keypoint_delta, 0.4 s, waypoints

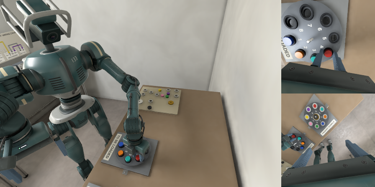R -318 377 229, 0 100 0, -78 0 -62, 110. L -67 630 396, 0 100 0, 82 0 -57, 32. Base. Camera 1542, -5 56 82, 100 9 0

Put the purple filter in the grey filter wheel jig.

R500500500 L512469529507499495495499503 B500500500
